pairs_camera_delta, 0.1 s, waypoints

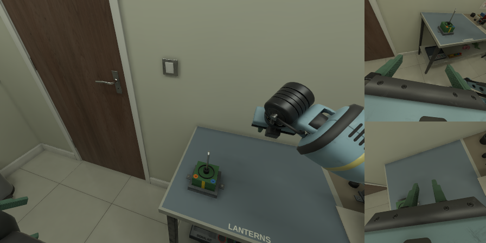R 281 29 553, 25 32 91, 91 23 -33, 34. L -379 236 408, 58 7 81, 71 44 -55, 110. Base. Camera 629, 0 -81 -58

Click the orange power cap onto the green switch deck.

R: position x=+1 y=+0 z=+0 rotation rx=-0.1 ry=-0.3 rz=-0.2 | L: position x=+1 y=+0 z=+0 rotation rx=+0.0 ry=+0.0 rz=+0.1 | base forward=+4 left=-16 turn_left=+0.0
